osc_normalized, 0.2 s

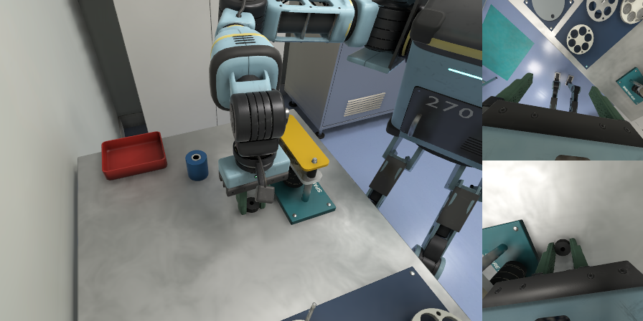R 545 -261 15, 0 0 -100, 87 -49 0, 28. L 483 130 216, 0 0 -100, 0 -100 0, 110. Base. Camera 837 -53 491, -55 -44 -71, -63 77 1

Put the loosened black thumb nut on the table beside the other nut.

[0.001, -0.001, -0.015, 0.000, 0.003, -0.006, 1.00, 0.000, 0.000, 0.000, 0.000, 0.000, 0.000, -1.00, 0.000, 0.000, 0.000]
